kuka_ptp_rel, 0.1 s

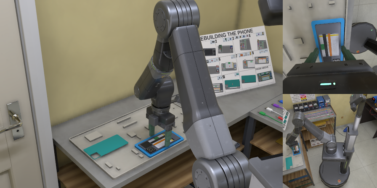R joints -6 46 95 0 39 -106, 530 -16 30, 0 0 -100, -93 -37 0, 77. Torso joints 503. Base. Camera -556 429 866, 83 -28 -48, -32 -95 1

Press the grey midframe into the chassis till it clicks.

PTP_REL {A1 0.01, A2 -0.02, A3 -0.05, A4 0.01, A5 0.13, A6 0.02}
GRIP(53.2)
